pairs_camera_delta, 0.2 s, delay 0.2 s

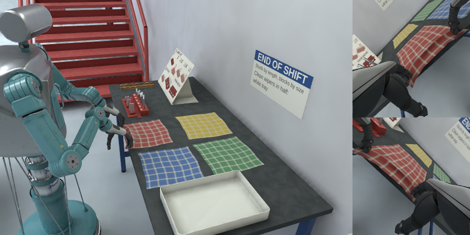R -289 144 1400, -7 88 47, 94 -10 32, 84, tips 15 -3 124, 21 96 125, 4 97 125. L -359 46 1571, -7 88 48, -94 10 -32, 83, tips 15 3 124, 21 -96 126, 5 -95 125. Base. Camera 834, 2 -87 -49

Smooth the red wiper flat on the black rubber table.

R: position x=-2 y=+3 z=+1 rotation rx=-0.2 ry=-0.3 rz=+0.6 grip=-3 thumb thumb_x=+0 thumb_y=+0 thumb_z=+0 index index_x=+0 index_y=+0 index_z=+0 middle middle_x=+0 middle_y=-5 middle_z=+0 | L: position x=-2 y=+2 z=+0 rotation rx=-0.2 ry=-0.3 rz=+0.5 thumb thumb_x=+0 thumb_y=+0 thumb_z=+0 index index_x=+0 index_y=+0 index_z=+0 middle middle_x=-1 middle_y=-1 middle_z=+0 | base forward=+0 left=+0 turn_left=+0.0
